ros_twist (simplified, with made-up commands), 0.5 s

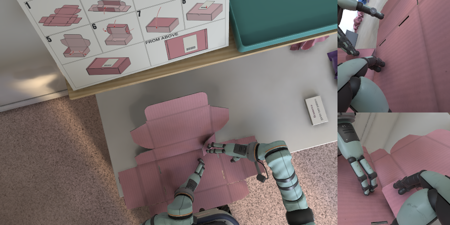R 559 -116 45, -12 40 -91, 61 75 25, 81, tips 12 -10 103, 19 89 104, 3 89 105. L 513 13 -2, 23 15 -96, -59 81 -1, 81, tips 13 32 89, 18 -110 89, 3 -110 90. Base. Camera 647 51 1184, 9 -2 -100, -25 -97 0

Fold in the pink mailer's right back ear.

right_twist: {linear: {x: -0.011, y: -0.019, z: 0.004}, angular: {x: 0.05, y: -0.08, z: -0.03}}
right_gripper: {position: 0.081}
right_thumb: {thumb_x: 0.000, thumb_y: 0.000, thumb_z: 0.000}
right_index: {index_x: -0.003, index_y: -0.003, index_z: 0.001}
right_middle: {middle_x: 0.000, middle_y: 0.002, middle_z: -0.001}
left_twist: {linear: {x: 0.000, y: 0.000, z: 0.000}, angular: {x: 0.00, y: 0.00, z: 0.00}}
left_gripper: {position: 0.081}
left_thumb: {thumb_x: -0.003, thumb_y: -0.001, thumb_z: 0.001}
left_index: {index_x: -0.001, index_y: 0.002, index_z: 0.002}
left_middle: {middle_x: 0.000, middle_y: 0.000, middle_z: 0.000}
cmd_vel: {linear: {x: 0.000, y: 0.000}, angular: {z: 0.000}}
